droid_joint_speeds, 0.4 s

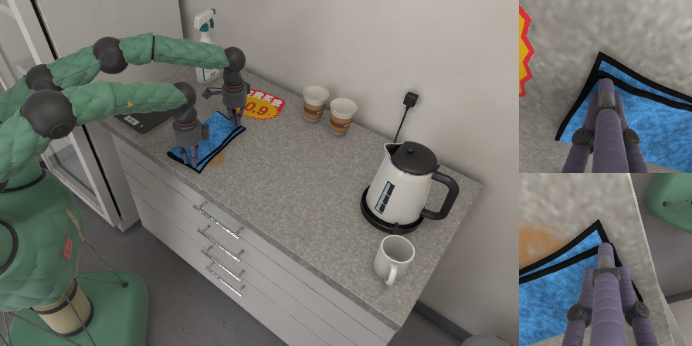R joints -34 56 5 68 -19 63 79, 559 157 31, 0 0 -100, -57 -82 0, 24. L joints 9 55 4 43 -20 76 10, 705 329 30, 0 0 -100, 25 -97 0, 8. Torso joints 143. Camera 670 -726 906, 8 68 -73, 99 -10 2

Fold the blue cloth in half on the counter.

[0.01, -0.03, 0.01, 0.02, -0.01, -0.01, 0.27, 0.73, -0.01, 0.04, -0.01, -0.08, 0.00, 0.04, 0.59, 0.73, 0.000]
